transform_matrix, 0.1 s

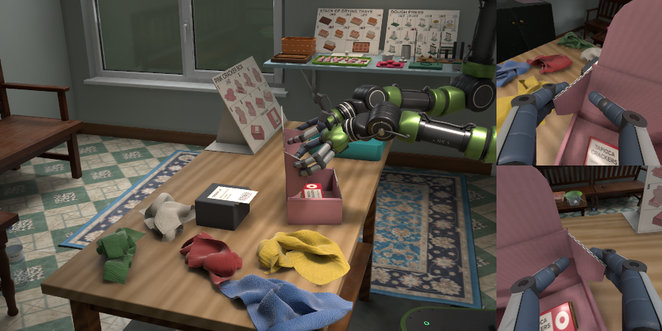R 589 -67 950, 83 -24 -50, -28 -96 0, 32, tips 0 -23 145, 12 22 146, -12 29 147. L 584 133 951, 82 27 -50, 31 -95 0, 32, tips 0 23 145, 12 -23 146, -12 -31 148. Base. Camera 618 1442 1466, 7 -93 -37, -100 -6 -2
right matrix: 0.478 -0.280 0.832 0.589 -0.138 -0.960 -0.244 -0.067 0.867 0.002 -0.498 0.950; gripper: 0.032; thumb: 0.000 -0.023 0.145; index: 0.012 0.022 0.146; middle: -0.012 0.029 0.147
left matrix: 0.475 0.315 0.822 0.584 0.159 -0.949 0.272 0.133 0.865 0.002 -0.501 0.951; gripper: 0.032; thumb: 0.000 0.023 0.145; index: 0.012 -0.023 0.146; middle: -0.012 -0.031 0.148
base: 0.000 0.000 0.000

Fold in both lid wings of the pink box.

right matrix: 0.483 -0.232 0.844 0.588 -0.115 -0.973 -0.202 -0.062 0.868 0.000 -0.497 0.953; gripper: 0.025; thumb: 0.000 -0.019 0.145; index: 0.012 0.017 0.146; middle: -0.012 0.027 0.147
left matrix: 0.481 0.270 0.834 0.583 0.137 -0.963 0.233 0.128 0.866 0.003 -0.500 0.953; gripper: 0.025; thumb: 0.000 0.018 0.145; index: 0.012 -0.019 0.146; middle: -0.012 -0.028 0.147
